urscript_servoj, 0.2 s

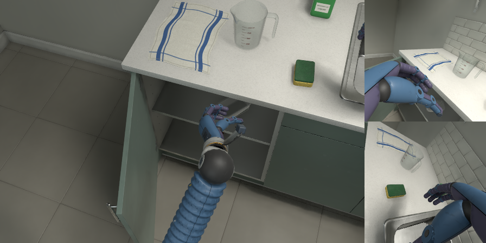R joints 137 43 -71 91 -98 101 -134, 776 -242 632, 0 0 -100, 100 0 0, 116, tips 15 -27 139, 23 111 142, 6 111 142, -11 111 137. L joints 91 45 -33 111 59 -75 95, 828 190 513, 34 -79 -51, -92 -40 1, 40, tips 15 -14 144, 23 -69 142, 6 -69 142, -10 -70 137. Torso joints 91. Camera 307 515 1449, 51 -17 -84, -40 -91 -6
servoj([2.3879, 0.7428, -1.2386, 1.5910, -1.7141, 1.7706, -2.3334]) # right
rq_move(0) # right
set_thumb([0.015, -0.027, 0.139]) # right
set_index([0.023, 0.111, 0.142]) # right
set_middle([0.006, 0.111, 0.142]) # right
set_ring([-0.011, 0.111, 0.137]) # right
servoj([1.5948, 0.7890, -0.5828, 1.9450, 1.0346, -1.3089, 1.6637]) # left
rq_move(167) # left
set_thumb([0.015, -0.014, 0.144]) # left
set_index([0.023, -0.069, 0.142]) # left
set_middle([0.006, -0.069, 0.142]) # left
set_ring([-0.010, -0.070, 0.137]) # left
set_torso([0.091])

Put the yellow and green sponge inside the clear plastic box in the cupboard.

servoj([1.6292, 0.6957, -0.6541, 1.9712, 0.8587, -1.3950, 1.8128]) # left
set_thumb([0.015, -0.013, 0.144]) # left
set_index([0.022, -0.069, 0.142]) # left
set_middle([0.006, -0.070, 0.142]) # left
